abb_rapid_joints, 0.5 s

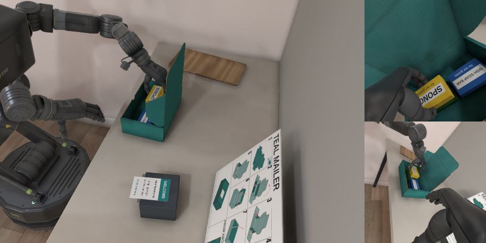R joints 70 47 -27 102 87 -87 -12, 523 -212 989, 10 14 -99, 57 81 17, 96, tips 15 -12 123, 21 106 124, 4 106 126, -13 107 121, -28 104 102. L joints 86 29 -67 85 48 -82 50, 646 128 880, -1 0 -100, -100 0 1, 51, tips 15 -12 124, 23 -78 126, 6 -78 125, -10 -43 56, -22 -42 51. Torso joints 189. Base. Camera 979 -756 1674, -17 68 -71, 96 28 4
T_ROB_R: MoveAbsJ [70.0,47.2,-27.2,102.3,87.1,-86.7,-12.3], vmax, fine, tool0;
T_ROB_R: g_MoveTo 96.0;
T_ROB_R: Set_thumb [14.7,-12.0,123.0];
T_ROB_R: Set_index [21.2,105.6,124.2];
T_ROB_R: Set_middle [3.9,105.8,125.5];
T_ROB_R: Set_ring [-12.8,107.1,121.4];
T_ROB_R: Set_little [-28.0,104.1,102.4];
T_ROB_L: MoveAbsJ [85.6,28.6,-66.5,84.9,48.2,-81.8,50.1], vmax, fine, tool0;
T_ROB_L: g_MoveTo 51.1;
T_ROB_L: Set_thumb [14.6,-11.8,124.5];
T_ROB_L: Set_index [23.4,-78.1,125.7];
T_ROB_L: Set_middle [6.1,-77.7,125.5];
T_ROB_L: Set_ring [-9.9,-43.1,55.8];
T_ROB_L: Set_little [-21.7,-41.6,51.0];
Set_torso [188.7];
Set_base [0.0,0.0,0.0];

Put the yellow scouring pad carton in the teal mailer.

T_ROB_R: MoveAbsJ [69.9,47.2,-27.2,102.3,87.1,-86.6,-12.3], vmax, fine, tool0;
T_ROB_R: Set_thumb [14.7,-12.2,123.4];
T_ROB_R: Set_index [21.1,105.6,124.9];
T_ROB_R: Set_middle [4.0,106.0,125.5];
T_ROB_R: Set_ring [-12.7,106.6,121.1];
T_ROB_R: Set_little [-27.9,103.8,102.8];
T_ROB_L: MoveAbsJ [83.4,29.0,-68.4,84.9,46.6,-78.8,51.4], vmax, fine, tool0;
T_ROB_L: g_MoveTo 36.4;
T_ROB_L: Set_thumb [15.4,-24.5,123.5];
T_ROB_L: Set_index [23.0,-71.9,125.1];
T_ROB_L: Set_middle [6.5,-71.3,124.4];
T_ROB_L: Set_ring [-10.0,-43.4,55.6];
T_ROB_L: Set_little [-21.4,-41.6,51.0];
Set_base [0.1,0.0,0.0];
